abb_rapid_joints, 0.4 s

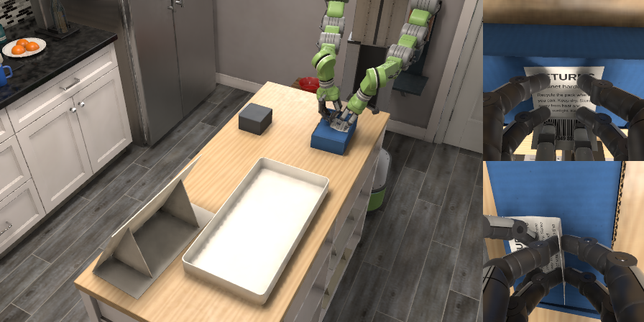R joints -6 26 50 33 145 134 -124, 634 -82 980, 3 24 -97, -9 -97 -24, 0, tips 18 -7 146, 18 3 146, -18 5 147, -18 -5 147. L joints -13 38 30 37 157 127 -32, 637 -26 970, -4 -37 -93, 100 -10 0, 24, tips 19 20 146, 18 -20 147, -18 -21 147, -18 21 147. Torso joints 731. Base. Camera 2332 127 2133, -72 -26 -64, -34 94 -1
T_ROB_R: MoveAbsJ [-5.8,26.1,50.0,33.0,144.7,133.6,-123.8], vmax, fine, tool0;
T_ROB_R: g_MoveTo 0.0;
T_ROB_R: Set_thumb [18.0,-7.2,145.6];
T_ROB_R: Set_index [18.4,3.5,146.1];
T_ROB_R: Set_middle [-18.4,5.2,146.7];
T_ROB_R: Set_ring [-18.4,-5.3,146.6];
T_ROB_L: MoveAbsJ [-13.0,38.4,30.2,37.2,157.0,127.4,-32.4], vmax, fine, tool0;
T_ROB_L: g_MoveTo 24.2;
T_ROB_L: Set_thumb [18.7,19.7,146.4];
T_ROB_L: Set_index [18.4,-20.5,146.7];
T_ROB_L: Set_middle [-18.4,-20.7,146.7];
T_ROB_L: Set_ring [-18.4,20.9,146.7];
Set_torso [730.9];
Set_base [0.0,0.0,0.0];

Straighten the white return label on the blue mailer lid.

T_ROB_R: MoveAbsJ [-5.8,26.6,49.5,32.7,144.9,133.4,-123.8], vmax, fine, tool0;
T_ROB_R: Set_thumb [19.0,6.8,138.6];
T_ROB_R: Set_index [17.4,-18.5,133.2];
T_ROB_R: Set_middle [-19.4,-19.7,132.7];
T_ROB_R: Set_ring [-19.4,19.7,132.6];
T_ROB_L: MoveAbsJ [-13.0,38.7,29.0,37.1,158.0,126.0,-31.9], vmax, fine, tool0;
T_ROB_L: g_MoveTo 26.6;
T_ROB_L: Set_thumb [18.6,21.6,146.8];
T_ROB_L: Set_index [18.4,-20.7,146.9];
T_ROB_L: Set_middle [-18.4,-21.0,146.8];
T_ROB_L: Set_ring [-18.4,21.3,146.9];
Set_base [-0.2,-0.1,0.0];
